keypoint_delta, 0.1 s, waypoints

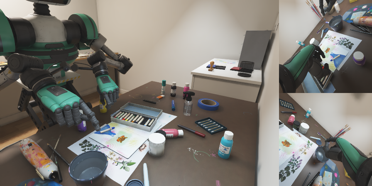R -177 258 370, 16 98 -7, 88 -18 -44, 0, tips 33 78 94, 29 109 121, 5 40 64, -10 38 59, -22 37 55. L -145 306 594, 0 100 0, -55 0 83, 11, tips 17 -29 106, 18 -66 107, 6 -43 74, -10 -40 66, -22 -39 60. Base. Camera 406, 0 37 93, 100 0 0

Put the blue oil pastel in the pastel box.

R500499500t499500500i500500500m500500500r500500500l500500500 L510520491497500501503500495t500500500i500499500m500500501r500500500l500500500 B501499500
